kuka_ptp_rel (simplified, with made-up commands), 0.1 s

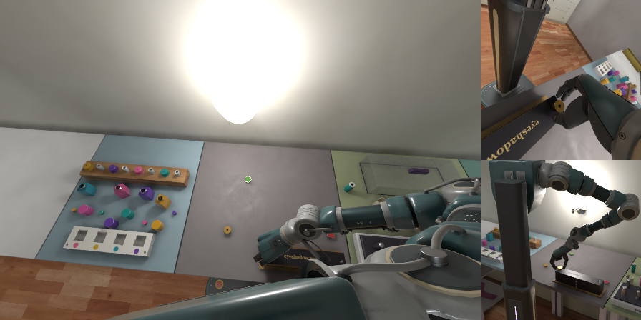R joints 35 64 -101 118 -109 29 120, 176 -125 88, -2 0 -100, -28 96 0, 32, tips 14 23 124, 24 70 125, 7 69 125, -9 40 57, -22 40 52. Torso joints 896. Base. Camera 119 -17 823, 52 -9 -85, -17 -99 0

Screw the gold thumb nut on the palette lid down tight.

PTP_REL {A1 2.11, A2 -1.88, A3 -0.77, A4 -0.99, A5 3.70, A6 4.85, A7 -6.66}
SET_thumb({thumb_x 0.2, thumb_y -0.5, thumb_z 1.3})
SET_ring({ring_x 0.0, ring_y 0.0, ring_z 3.2})
SET_little({little_x 0.1, little_y 1.0, little_z 3.2})
